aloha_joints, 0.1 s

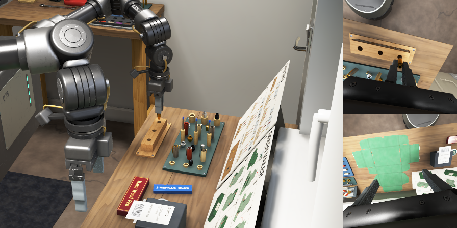R joints -20 146 30 92 -84 51 121, 458 -425 383, 0 0 -100, 0 100 0, 110. L joints 117 56 -122 116 -75 10 140, 454 397 90, 0 -1 -100, 12 99 -1, 13. Torso joints 672. Base. Camera 726 -1231 1022, -12 86 -50, 99 14 1
[2.043, 0.973, -2.135, 2.017, -1.304, 0.167, 2.441, 0.12, -0.356, 2.556, 0.523, 1.602, -1.462, 0.891, 2.106, 1.00, 0.672, 0.000, 0.000, 0.000]

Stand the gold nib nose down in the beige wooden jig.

[2.009, 0.971, -2.139, 2.019, -1.284, 0.128, 2.446, 0.00, -0.356, 2.557, 0.523, 1.602, -1.462, 0.891, 2.106, 1.00, 0.672, 0.000, 0.000, 0.000]
